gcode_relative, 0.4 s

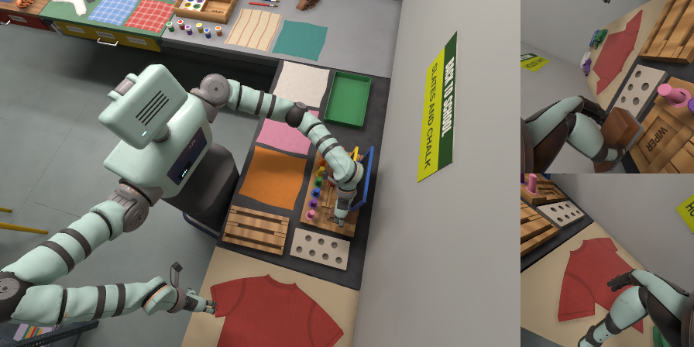R 345 -364 173, -12 0 -99, 99 0 -12, 81, tips 13 -10 103, 18 89 104, 3 90 105. L 640 104 143, 27 6 -96, -22 98 0, 36, tips 13 -12 104, 17 -61 105, 4 -62 105. Base. Camera 515 -165 1049, -22 29 -93, 88 48 -6

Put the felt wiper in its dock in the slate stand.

T2 G91 G1 X-0.2 Y0.1 Z-48.6 A0.0 B0.0 C0.0 S21.4
